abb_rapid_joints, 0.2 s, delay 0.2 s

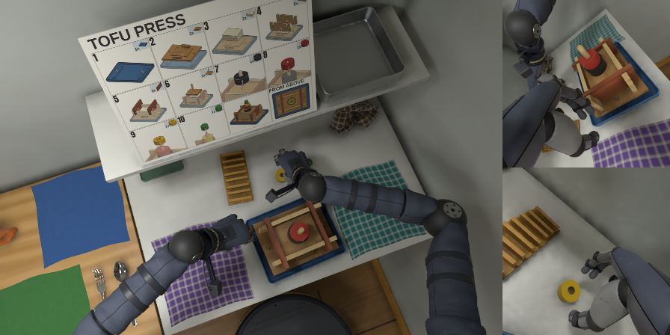R joints 67 35 -81 95 38 -70 65, 612 -128 73, -1 0 -100, 100 0 -1, 60, tips 15 9 124, 24 84 125, 6 84 125, -10 40 66, -21 39 60. L joints 85 47 -91 112 99 -52 -23, 457 75 162, 0 0 -100, -12 99 0, 26, tips 15 -27 124, 24 -67 126, 7 -67 125, -10 -40 66, -22 -39 59. Torso joints 695. Base. Camera 341 84 1180, 28 -11 -96, -33 -94 1
T_ROB_R: MoveAbsJ [67.2,34.9,-80.7,94.8,38.2,-69.9,65.2], vmax, fine, tool0;
T_ROB_R: g_MoveTo 59.5;
T_ROB_R: Set_thumb [14.8,9.5,124.2];
T_ROB_R: Set_index [24.1,84.1,125.5];
T_ROB_R: Set_middle [6.1,83.9,124.9];
T_ROB_R: Set_ring [-9.7,40.3,66.3];
T_ROB_R: Set_little [-21.0,39.2,59.6];
T_ROB_L: MoveAbsJ [85.2,46.8,-90.8,111.7,98.8,-52.4,-23.0], vmax, fine, tool0;
T_ROB_L: g_MoveTo 25.6;
T_ROB_L: Set_thumb [14.7,-26.6,124.3];
T_ROB_L: Set_index [24.1,-67.2,125.6];
T_ROB_L: Set_middle [6.7,-67.2,125.5];
T_ROB_L: Set_ring [-10.1,-40.2,65.6];
T_ROB_L: Set_little [-21.7,-39.4,59.3];
Set_torso [694.5];
Set_base [0.0,0.0,0.0];

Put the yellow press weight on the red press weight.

T_ROB_R: MoveAbsJ [64.7,33.1,-81.3,90.3,35.6,-66.3,65.1], vmax, fine, tool0;
T_ROB_R: g_MoveTo 59.3;
T_ROB_R: Set_thumb [14.8,9.3,124.2];
T_ROB_R: Set_index [23.4,84.3,124.7];
T_ROB_R: Set_ring [-9.7,40.3,65.6];
T_ROB_R: Set_little [-20.8,39.2,59.7];
T_ROB_L: g_MoveTo 25.4;
T_ROB_L: Set_thumb [14.9,-26.4,124.3];
T_ROB_L: Set_index [24.1,-67.3,125.6];
T_ROB_L: Set_middle [6.7,-67.3,125.5];
T_ROB_L: Set_ring [-10.1,-40.2,65.5];
T_ROB_L: Set_little [-21.4,-39.4,59.4];
